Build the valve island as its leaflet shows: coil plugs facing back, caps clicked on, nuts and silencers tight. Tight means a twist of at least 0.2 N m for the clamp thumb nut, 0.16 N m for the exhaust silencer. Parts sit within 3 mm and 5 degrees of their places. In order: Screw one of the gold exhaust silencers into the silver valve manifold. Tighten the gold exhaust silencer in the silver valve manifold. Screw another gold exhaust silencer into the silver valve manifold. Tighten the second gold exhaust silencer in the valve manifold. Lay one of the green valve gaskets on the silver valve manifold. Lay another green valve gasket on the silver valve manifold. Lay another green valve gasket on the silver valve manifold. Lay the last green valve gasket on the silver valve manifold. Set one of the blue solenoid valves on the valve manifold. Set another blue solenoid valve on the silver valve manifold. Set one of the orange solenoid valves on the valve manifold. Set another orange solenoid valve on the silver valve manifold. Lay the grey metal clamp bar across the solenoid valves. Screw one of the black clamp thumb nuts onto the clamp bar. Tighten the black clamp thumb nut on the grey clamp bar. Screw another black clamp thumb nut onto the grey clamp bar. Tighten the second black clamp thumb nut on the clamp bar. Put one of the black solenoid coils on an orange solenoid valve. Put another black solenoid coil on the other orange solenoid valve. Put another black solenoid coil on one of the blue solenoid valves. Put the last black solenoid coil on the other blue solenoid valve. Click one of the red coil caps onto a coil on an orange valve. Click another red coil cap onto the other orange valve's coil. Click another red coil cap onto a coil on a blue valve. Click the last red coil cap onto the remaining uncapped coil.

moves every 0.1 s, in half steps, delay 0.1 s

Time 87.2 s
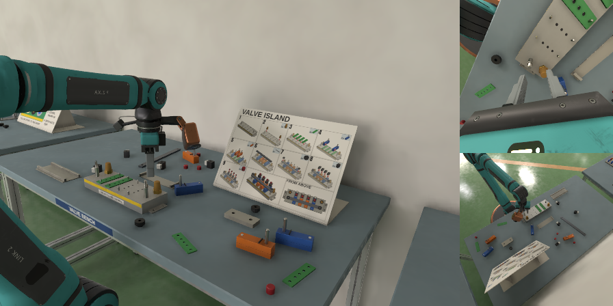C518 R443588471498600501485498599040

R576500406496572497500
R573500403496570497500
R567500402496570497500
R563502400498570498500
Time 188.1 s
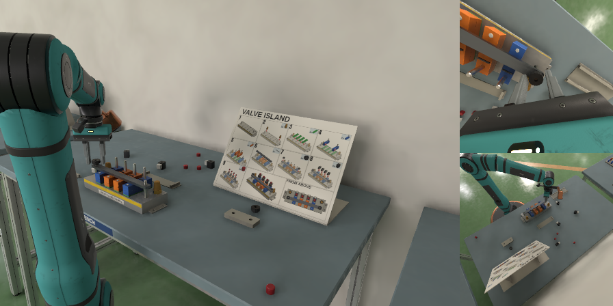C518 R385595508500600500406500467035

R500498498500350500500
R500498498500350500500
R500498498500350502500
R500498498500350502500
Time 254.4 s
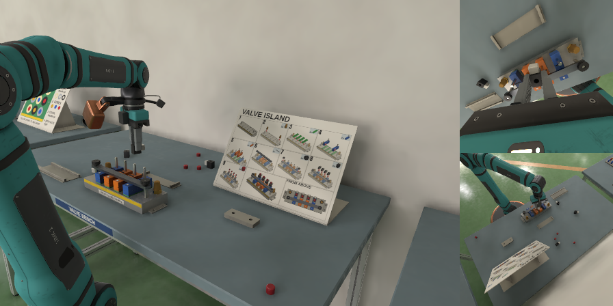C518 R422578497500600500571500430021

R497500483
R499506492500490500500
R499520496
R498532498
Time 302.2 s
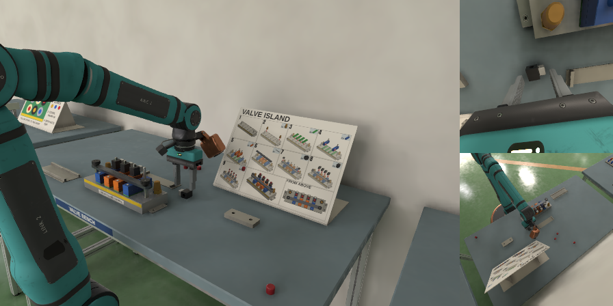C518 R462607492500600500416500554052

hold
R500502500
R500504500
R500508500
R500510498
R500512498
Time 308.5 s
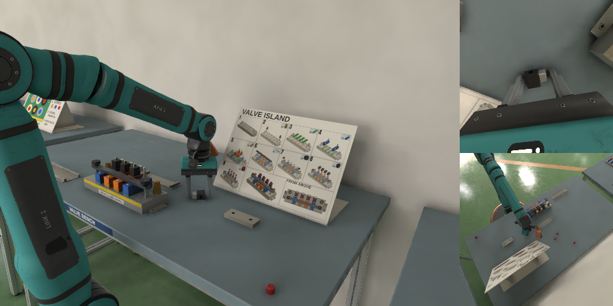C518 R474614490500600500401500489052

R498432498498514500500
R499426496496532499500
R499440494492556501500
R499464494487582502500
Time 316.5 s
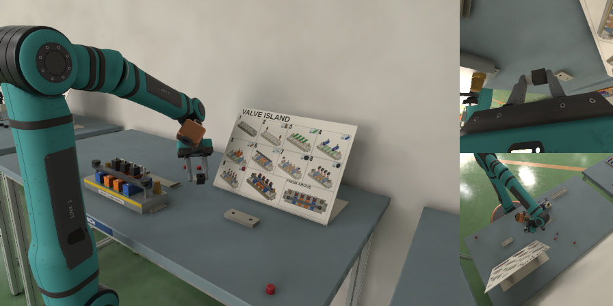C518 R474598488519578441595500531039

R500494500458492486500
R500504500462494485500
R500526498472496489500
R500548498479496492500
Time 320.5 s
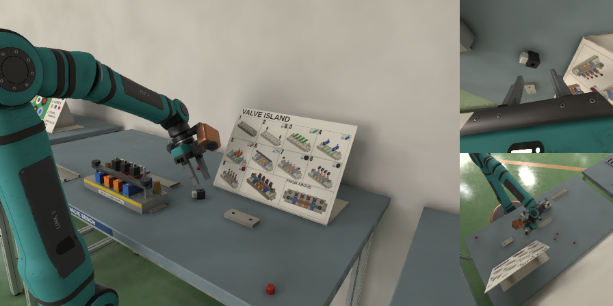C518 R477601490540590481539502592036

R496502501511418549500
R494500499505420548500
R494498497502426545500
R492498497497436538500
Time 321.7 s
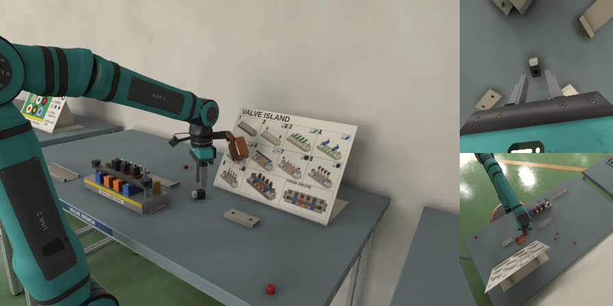C518 R476604490500600500465500594035

R498508500
hold
hold
hold
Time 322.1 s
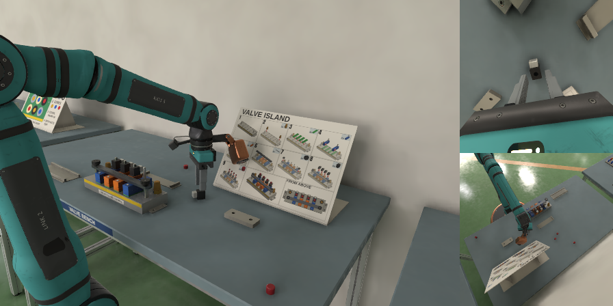C518 R475605490500600500465500594035

R500506498
R500514498
R500526498
R498532498
R498528498
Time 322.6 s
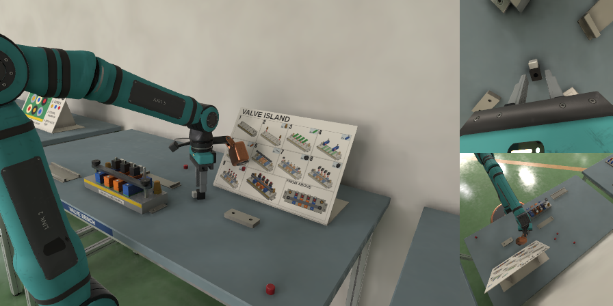C518 R476608490500600500465500594035

R498520498
hold
hold
hold
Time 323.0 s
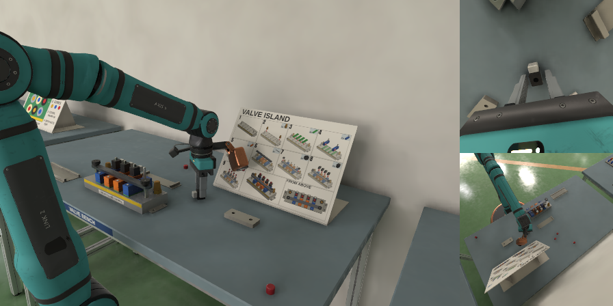C518 R476612490500600500465500594035

R498498500500500500474
hold
hold
R500498498
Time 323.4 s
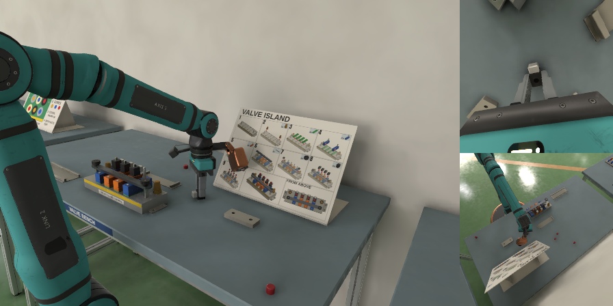C518 R475612490500600500465500594021

hold
hold
R496486497500496500500
R494468499500488500500
R484434497500466500500
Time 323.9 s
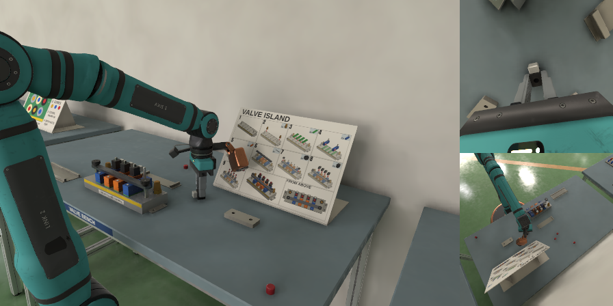C518 R475611490500600500464500593021

R476402498500444500500
R464376497500418500500
R454368496500398500500
R450374495500384500500
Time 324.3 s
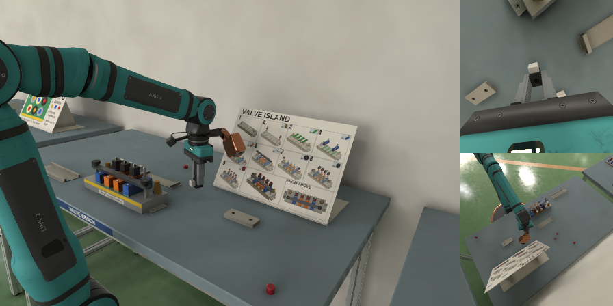C518 R472596490500600500436500577021

R448390495500378500500
R446420494500376502500
R446450494500376502500
R446476494500374502500
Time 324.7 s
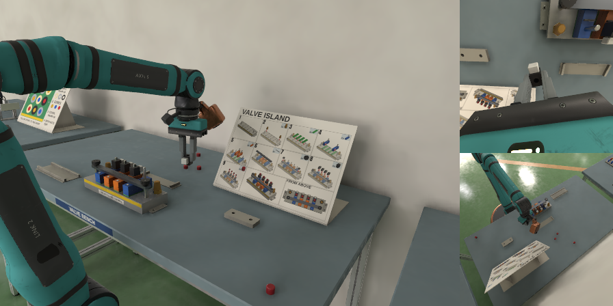C518 R463580489501600500402501520021

R448492495500374502500
R446498494500374502500
R446500494500374502500
R446500496500374502500
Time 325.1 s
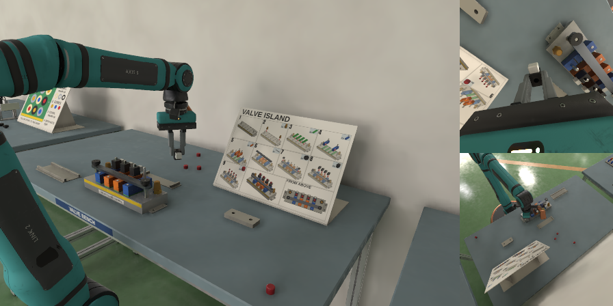C518 R455578488501600500412500452021

R448498497500374502500
R448498495500374502500
R448498495500372502500
R446500494500372500500
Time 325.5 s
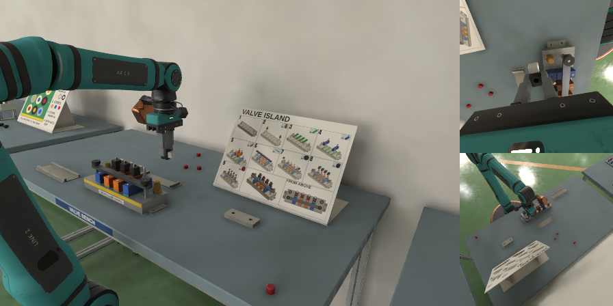C518 R447578488500600500464500407021

R448500497500372500500
R448498495500372500500
R450498495500376502500
R454498496500388502500
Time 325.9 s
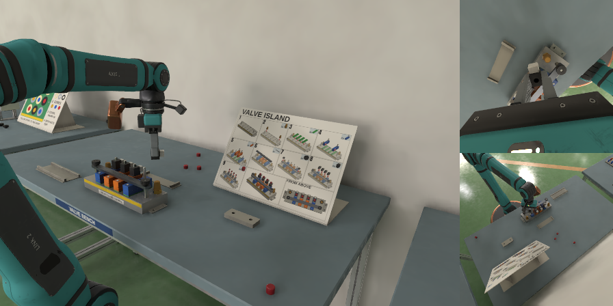C518 R438578488501600500534500406021

R460498497500406502500
R472498497500432500500
R482498497500456500500
R490500498500476500500
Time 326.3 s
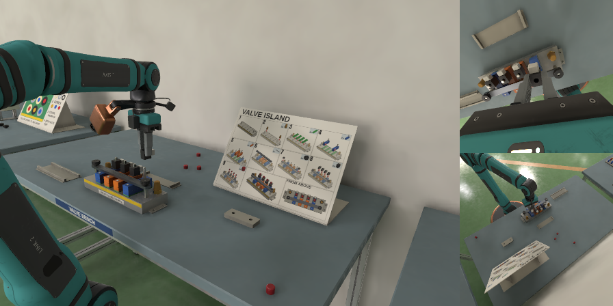C518 R432578487500600500576500435021

R494506499
R496520497
R498532498
R500534498
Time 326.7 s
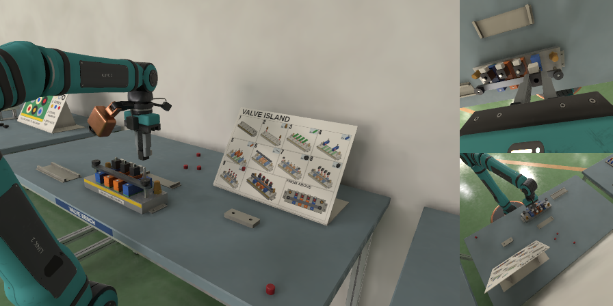C518 R431580487500600500580500440021

R500526500
hold
hold
hold
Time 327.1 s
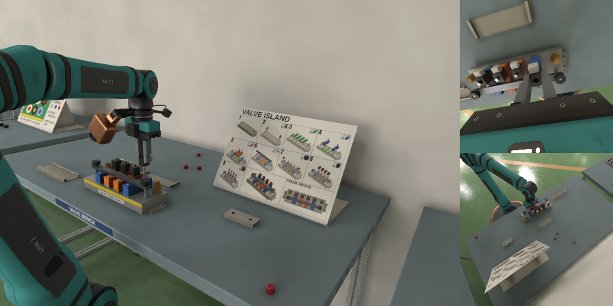C518 R431584487500600500580500440021

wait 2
R498502500
R498504500
R498508500
R500510500
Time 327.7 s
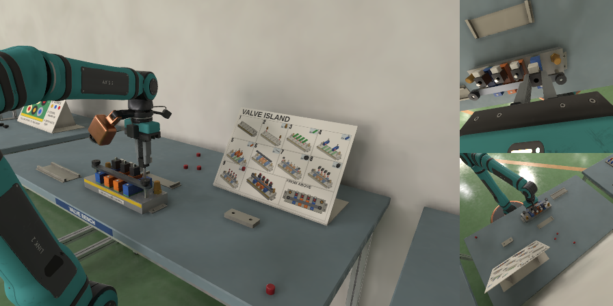C518 R431585487500600500580500440021

R500512500
R500512500
R498514498
R498514498
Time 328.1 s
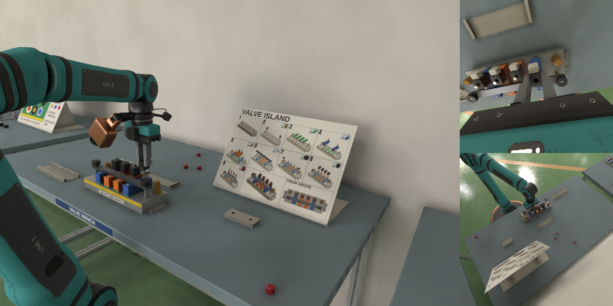C518 R431587487500600500580500440021

R498514498
R500514500
R500512500
R500512500
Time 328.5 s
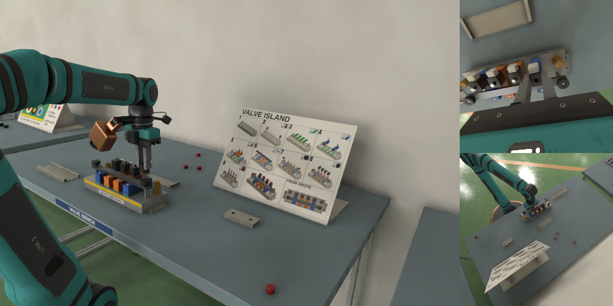C518 R431590487500600500580500440021

R498512498
R498514498
R498514498
R498514500
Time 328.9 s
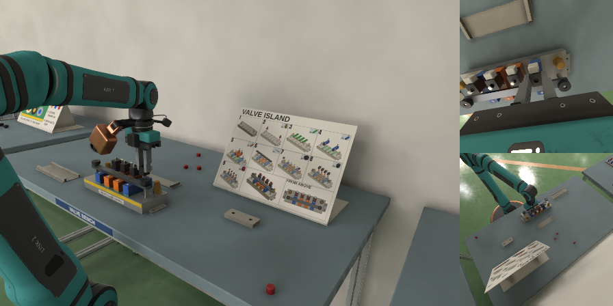C518 R431592487500600500580500440021

R500514500
R500514500
R500512500
R498508498
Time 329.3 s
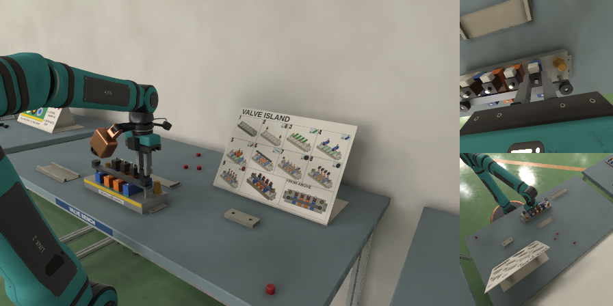C518 R431595487500600500580500440021

R498504498
hold
hold
R498500500500500500510
R498496500500500500509
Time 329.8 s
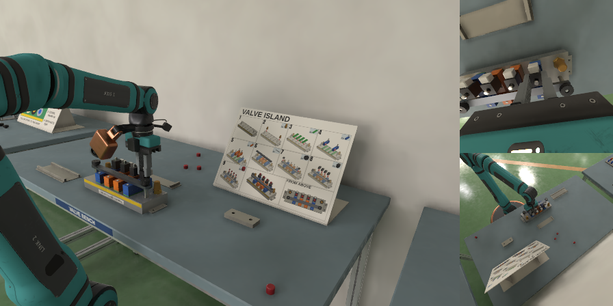C518 R431595487500600500580500440021

R500484500
R500468498
R500444500500502500500
R501428504500504500500
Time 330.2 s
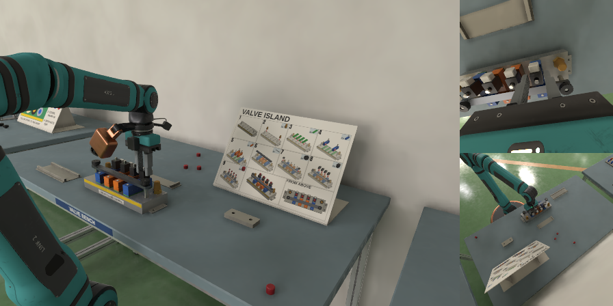C518 R431592487500600500580500440030

R507436520500516500500
R514454543500532500500
R526476578500558500500
R537490608500580500500
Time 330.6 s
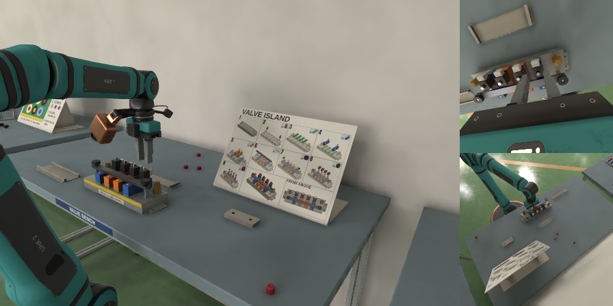C518 R433583491500600500574500432030

R545496632500598500500
R549500645500606500503
R550500649500610500500
R552500652502612500500
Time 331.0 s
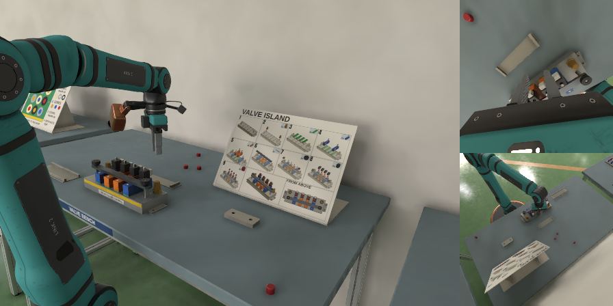C518 R440582512500600499529499404033

R552498652502612498500
R550500649502612498500
R549506645502606498500
R545520634502598498500
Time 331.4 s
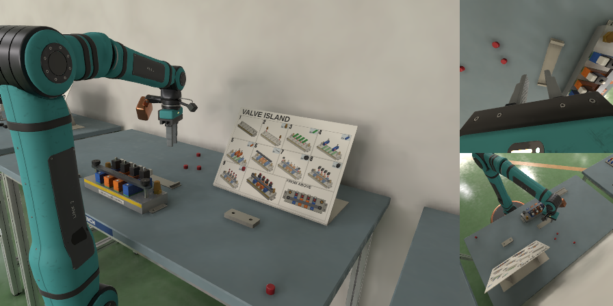C518 R448583536500600499468499405033

R537546608502580498500
R528576582502560498500
R517594550502538500500
R507600526502520500500
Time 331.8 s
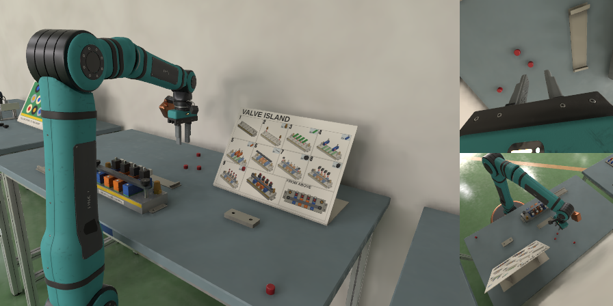C518 R454591554500600499430499428033

R502588509
R500572500
R500546498
R500526498
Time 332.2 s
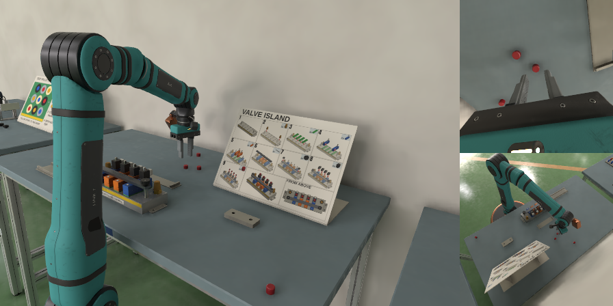C518 R455605556500600499426499433033

R500510498
hold
hold
hold
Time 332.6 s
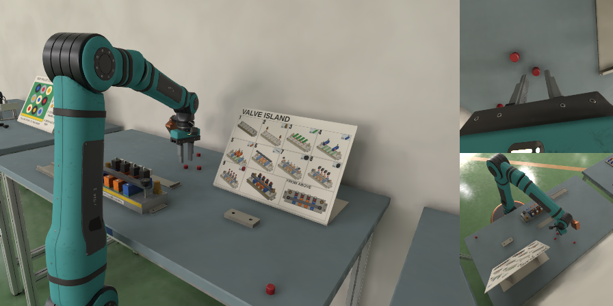C518 R455607556500600500426500432033

R500506498
R500514498
R500526498
R500532498
R500528500
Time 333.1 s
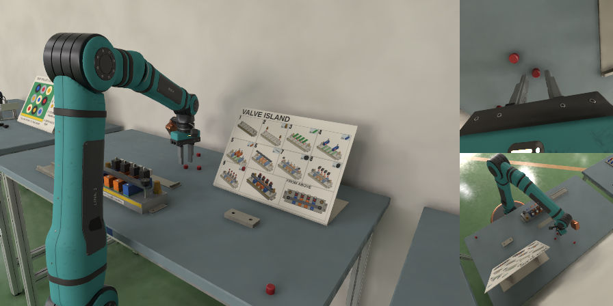C518 R455610556500600500426500432033

R500520500
hold
R498504498
hold
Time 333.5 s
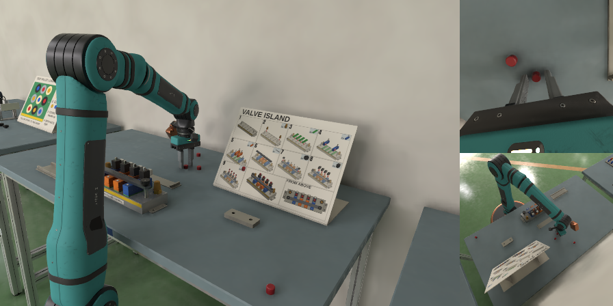C518 R455614556500600500426500432033

R498498498500500500475
hold
hold
hold
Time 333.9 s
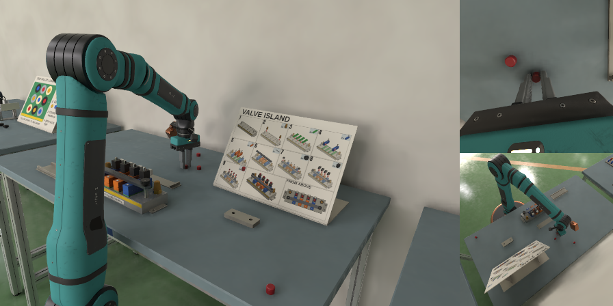C518 R455614556500600500426500432017

hold
R500498498
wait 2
R498486498
R495468493500504498500
R484434477500516498500
R467402457500532500500
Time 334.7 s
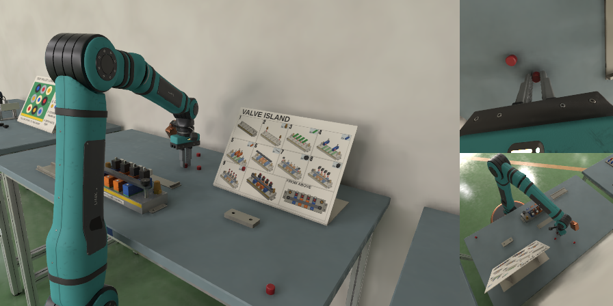C518 R455610555500600500425500434017

R444376427502554500500
R425366401500574500500
R410372382500588500500
R402388370500594500500
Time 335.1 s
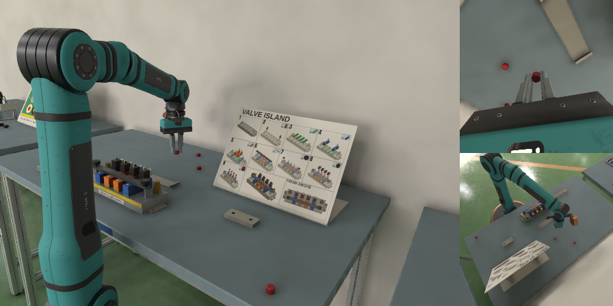C518 R444590542500600500407501464017

R398422368500596502500
R397452365500596502500
R399478366500594502500
R400490370498590502500
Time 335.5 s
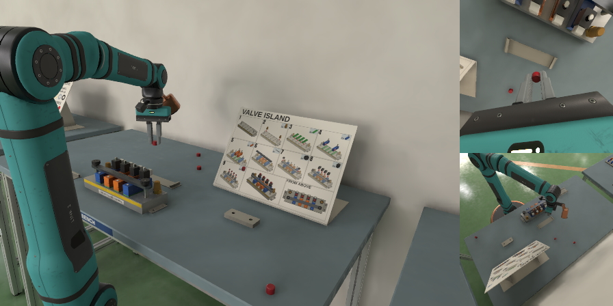C518 R428580521500600501401500517017

R410498382498578502500
R425500401498566502500
R446500427500546500500
R464500453500530500500
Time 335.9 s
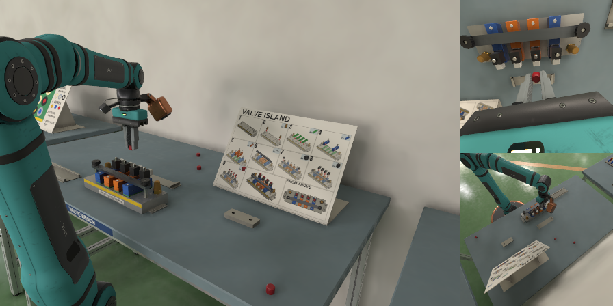C518 R415580504500600500416500554017

R480502474
R490506488
R497520495
R498532498
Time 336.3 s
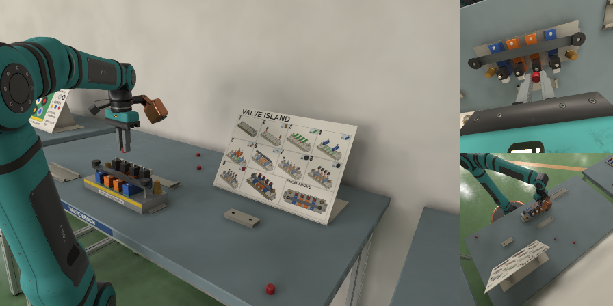C518 R412581501500600500419500559017

R500534500
R498526498
R500514498
R498506498500502500500
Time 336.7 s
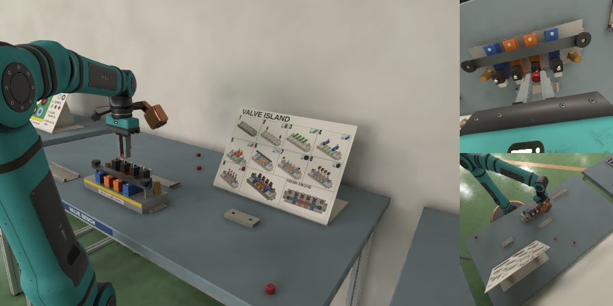C518 R412586502500600500419500559017

hold
hold
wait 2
R500500498
R500504498
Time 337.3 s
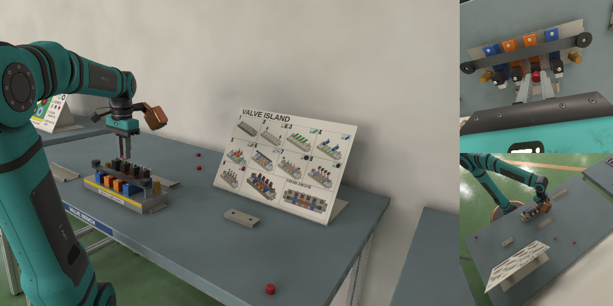C518 R412586502500600500420500560017

R500508498
R500510498
R500510498
R498510498
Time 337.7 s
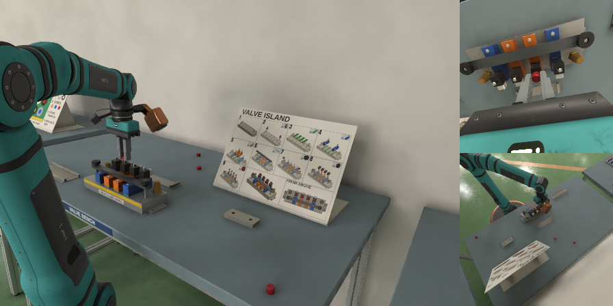C518 R412588502500600500420500560017

R498510498
R498512498
R500512498
R500512498
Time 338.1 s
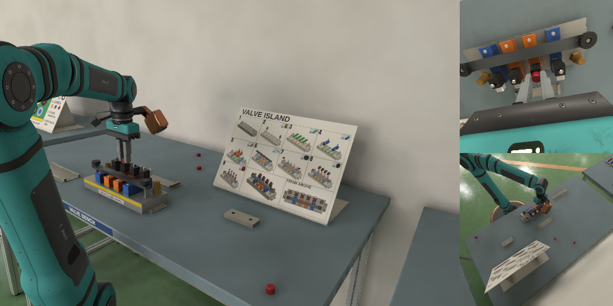C518 R412590502500600500420500560017

R500514498
hold
R500510498
R498506498
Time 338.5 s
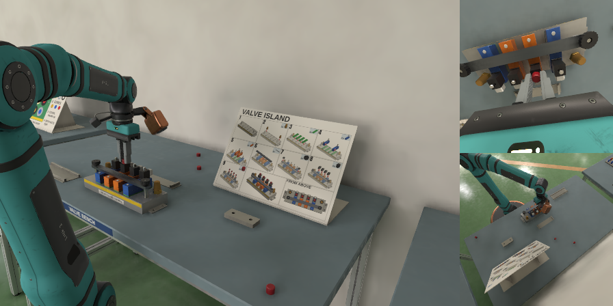C518 R412590502500600500420500560017

R498500498
R498496498
R500494498
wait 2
R500494498500500500511
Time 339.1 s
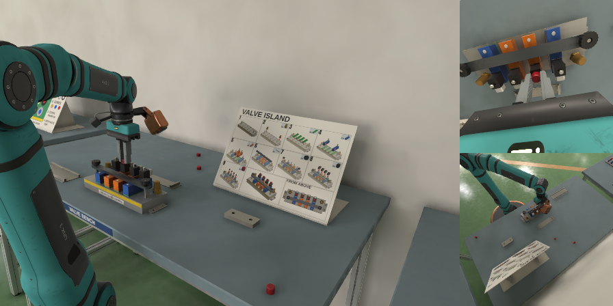C518 R412590502500600500420500560017

hold
R498484498
R500472500
R507454505500502500500
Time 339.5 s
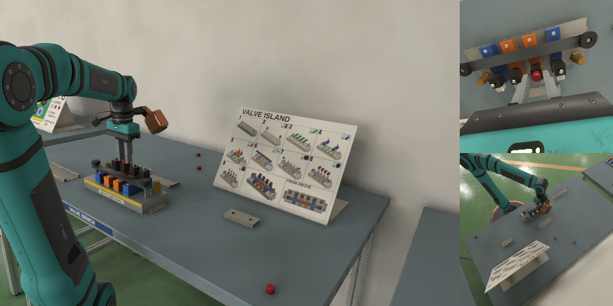C518 R412589502500600500420500560028

R519448518500504500500
R542458538500510500500
R564474561500514500500
R587490581500518500500
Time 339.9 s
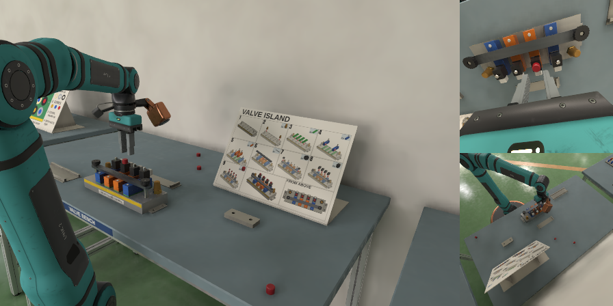C518 R416582505500600500422500562028

R601496594500520500500
R608498601500520500500
R610498601500518498504
R611500604500516498500
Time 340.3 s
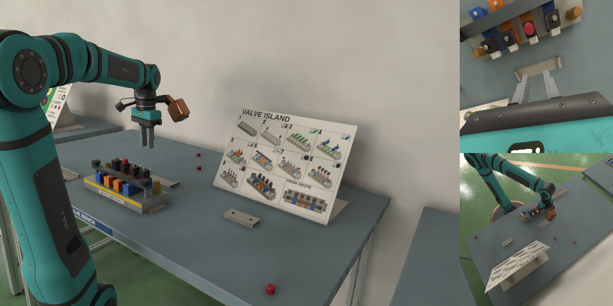C518 R432581520499600499429500570030

R611500604500514498500
R613500604502514498500
R611500604502512498500
R606510599502510498500
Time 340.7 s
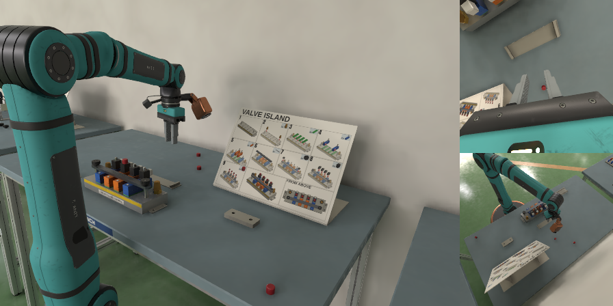C518 R450581537499600500435500576032

R597526591500508498500
R580556574500506498500
R559584556500506498500
R537600533
